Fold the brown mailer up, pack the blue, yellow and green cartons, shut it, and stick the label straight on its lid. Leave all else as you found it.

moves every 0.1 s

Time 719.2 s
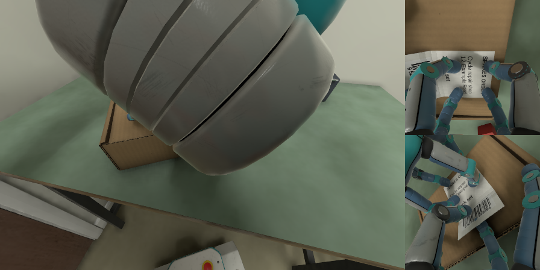C546 R489539305479564574518577438010t500489622i581500619m500513623r418500620e548480314 L486543321500600500412500548043t500529623i529500623m500472623r472500623e428481278 E484546

Ri514500491m500502500r489500493 Lm500497501
Rt500496500i511500492m500504499r489500492
Ri507500494 Lr497500501
Rt500497500i505500496m500503499r492500493
R501499498r494500495
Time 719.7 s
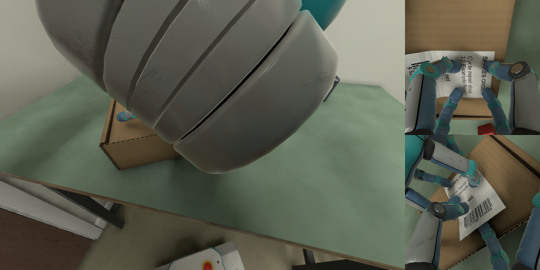C546 R489539305479564574518577438017t500484623i595500609m500515622r407500612e548480314 L487543321500600500412500548043t500529623i529500623m500472623r472500623e428481278 E484546

Rt500497500m500505500r497500497
R501499496m500506500r497500497 Lt500499500
R502498494t500497501m500508501
R504497488m500508501
R507495483498500500500t500499500 Li502500500r496500501
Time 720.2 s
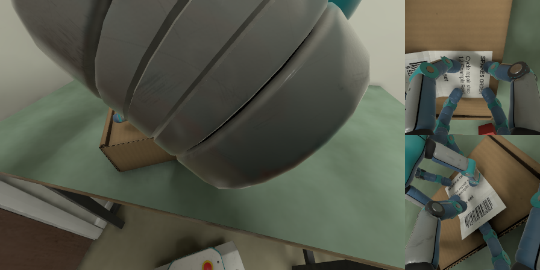C546 R490538302479564574517577438025t500481624i596500608m500520623r404500609e547480314 L487543321501600499412501548044t500527623i529500623m500470623r472500623e428481278 E484546

R513491483495500500500m500506500e501491502 Lm500498500
R519486487492501499500t500499500m500504499e507479506 Lt500501501
R527481492489503501500e518469509 L496505503i499500501m500504500
R534477496486506502500t500498500m500500497e534469511 Lt500500501i499500500m500504499r499500501
R539476500485508501500m500497497e547472510 Lt500495498i493500498m500516497r507500498
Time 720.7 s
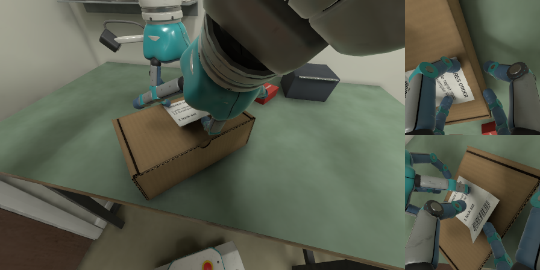C546 R504531300483575563511565425038t500480623i596500608m500531626r404500609e556469317 L488542320502600498413503549069t500528624i530500623m500445623r469500624e428481278 E484546

R542477504483509500500t500497500m500495496 Lt500489496i485500495m500532495r516500495
R545479510481511498500t500497500m500492495 Lt500484493i477500490m500548491r525500489
R547482516481512498500t500496500m500496497 Lt500485492i477500488m500545487r524500487
R547485520482512501500m500499500e582483482 Lt500510503i511500504m500503503r489500504
R547486519484511504500t500497500m500502501e583490472 Lt500516506m500488507
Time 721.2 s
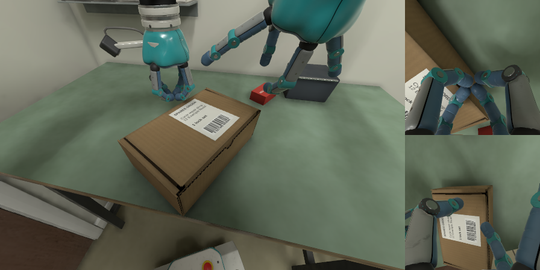C546 R529523308492592538493537407037t500475623i596500608m500525622r404500609e594457315 L486545321501600499412501548020t500518619i513500618m500484618r487500617e428482278 E484546

R540489515490509505500e565493470
R531491512495508503500m500501501e545499475 Lm500490503
R517494507498505501500 Lm500490503
Lm500490502
R500499500 Lm500489503
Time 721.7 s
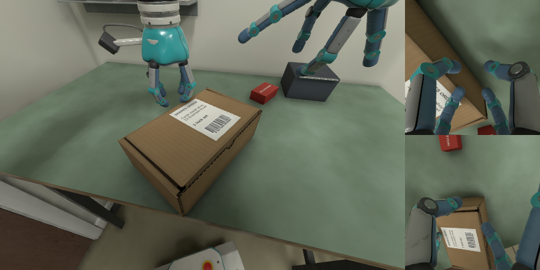C546 R540519312491595531483530406039t500474623i596500608m500527623r404500609e615455305 L486544321500600500412500548039t500529623i528500623m500476622r472500623e428482278 E484546

Lm500489503
Lm500489503
Lm500489503
Lm500490502
R501498500t500498500m500502500 Lm500490502
R508497503499500500500 L501496499
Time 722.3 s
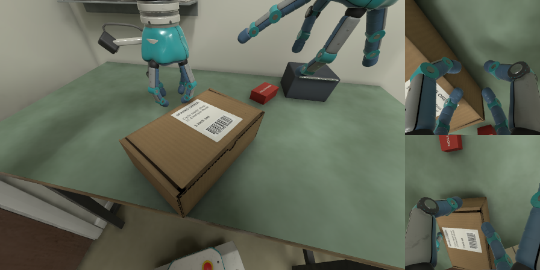C546 R540519312492595532483530406040t500473623i596500608m500527623r404500609e615455305 L486544321500600500412501548044t500529623i528500623m500471623r472500623e428482278 E484546

R517494507497500500500t500497500m500503500 L502491498m500491502
R525492510496500499500t500497500m500503500 L506487494m500498501
R530491513496500499500t500497500m500503500 L511487488m500505499
R532490514495500499500t500496500m500505500 L518491480m500507499
R532490515495500498500m500503500 L524496475m500507499
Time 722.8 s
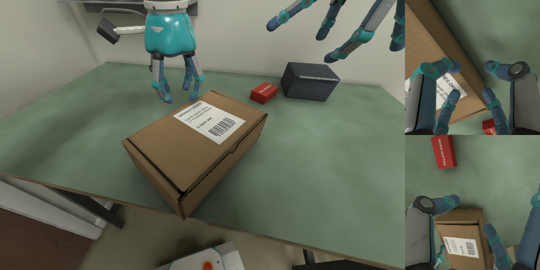C546 R553516319493597525484523404049t500469623i596500608m500531623r404500609e627450293 L491539316500600500412500548048t500529623i528500623m500467624r472500623e429479278 E484546

R532490515495500498500t500495500m500505500 L527499473m500504499
R531491514495500499500t500497500m500503500 L525500474
R526492511496500499500t500494500m500506500 L518505481
R519494508497500499500t500498500m500503500 L511510489
R510496505t500494500m500506500 L505511495
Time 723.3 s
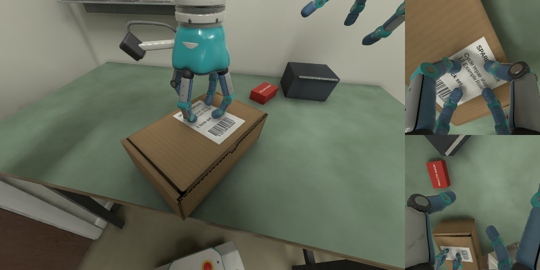C546 R568512326495599516484515402061t500462623i596500608m500537623r404500609e633446283 L502541305500600500412500548044t500529623i528500623m500472623r472500623e434482278 E484546

Rt500498500m500503500 L501509498
Rt500494500m500507500
Rt500497500m500503500 L501506498m500498502r499500500
Rt500493500m500507500 L503501496i501500501
Rt500497500m500503500 L506496494m500497502
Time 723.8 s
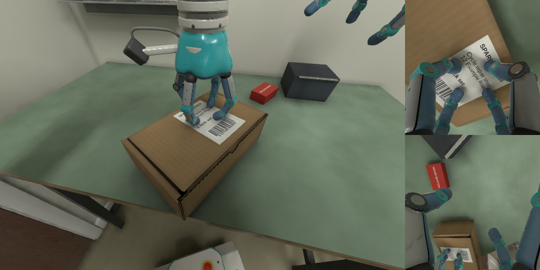C546 R569512326495599516484515402073t500457623i596500608m500543623r404500609e634446283 L503542305501600500412501548041t500529623i528500622m500474622r472500623e435482278 E484546

Rt500494500m500507500 L508497491m500495502
Rt500497500m500503500 L509501491
Rt500494500m500507500 L506506494m500499500
Rt500497500m500503500 L504509496m500497501
Rt500494500m500507500 L502509497m500495502
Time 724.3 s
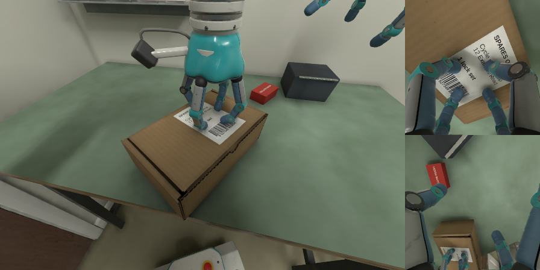C546 R569511326495599516484515402087t500449623i596500608m500550624r404500609e634446283 L506542302501600500412501548040t500529623i528500622m500475622r471500623e437482278 E484546

Lm500494503
Lm500493503r500500501
R501499500 Li501500502m500492503
Lm500491503
Rt500497500m500503500 L502508497m500490504
L503503496m500489504
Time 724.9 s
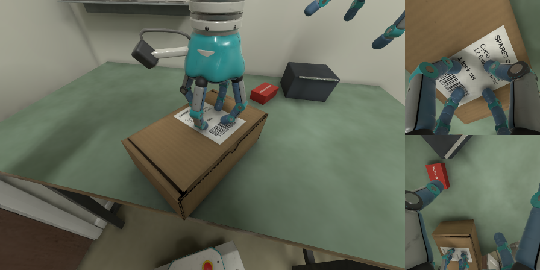C546 R569511326495599516484515402097t500445623i596500608m500555624r404500609e634446283 L506542302501600500412501548040t500529623i528500622m500475622r471500623e437482279 E484546

L505499495i502500502
Rt500496500m500504500 L507500493i502500502m500488504r500500501
L506504493
Rt500495500m500505500 L504508495m500489503
Rt500497500m500503500 L503512496i501500500r500500499
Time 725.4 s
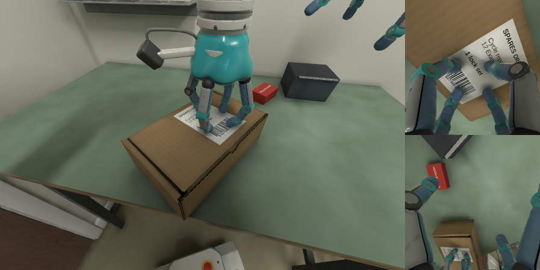C546 R569511326495599516484515402109t500439623i596500608m500561624r404500609e634446283 L509541300501600500412501548041t500529623i528500623m500474623r471500624e439482279 E484546

Rt500495500m500505500 Li502500500m500487502
L502512497m500486503
Lm500485503
Li502500502m500484504
hold
Rt500497500m500503500 Lm500483505r500500501
Li503500503m500482505
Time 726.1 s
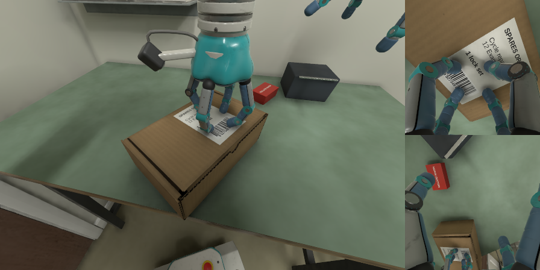C546 R569511326495599516484515402119t500434623i596500608m500566624r404500609e634446283 L509542300501600500412501548041t500529623i528500622m500475621r471500622e439483279 E484546

Lm500481505
Lm500480505
Rt500497500m500503500 Lr499500501
L501511497m500479504
Rt500498500 Li504500503m500478504
Lm500478504r499500501
Rt500499500m500501500 Lm500477504
hold
Rt500499500 Li505500503m500477504
hold
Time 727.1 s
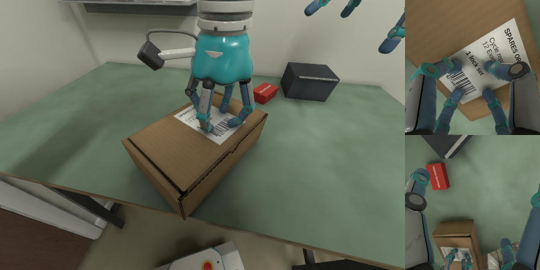C546 R569511326495599516484515402126t500427623i596500608m500573623r404500609e634446283 L509541300501600499412501548043t500529623i527500623m500473622r471500623e439482279 E484546

Li506500503m500477504
hold
Lm500476504
hold
Li507500503
R501500501
Lm500476504
R501500501 Lm500475504
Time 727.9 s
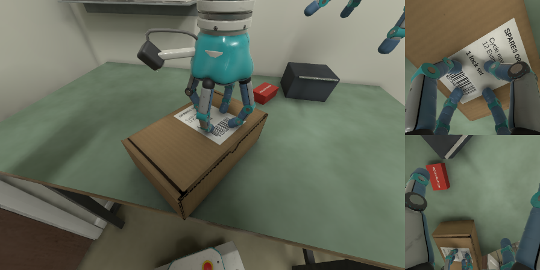C546 R569512326495599516484515402126t500427623i596500608m500573623r404500609e634446283 L509541300501600499412501548043t500529623i527500623m500472623r471500623e439482279 E484546

Li508500503
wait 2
Ri499500501r500500501 Li509500502
Ri494500505r505500505 Lm500474504
Ri486500510r514500510
Ri480500513r521500514
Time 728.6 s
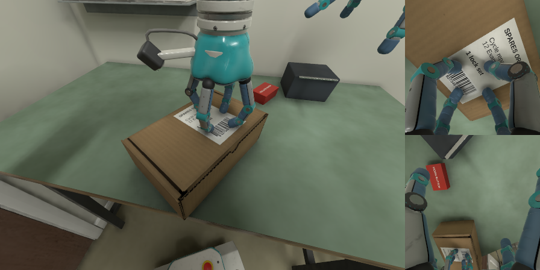C546 R569512326495599516484515402126t500427623i591500613m500573623r408500613e634446283 L509541300502600499412502548043t500529623i528500623m500472623r471500623e439483279 E484546

Ri481500511r519500511 Li510500502
Rr511500505
Rr503500501 Lr499500500
Rr499500498
Ri499500500r497500497 Li510500502
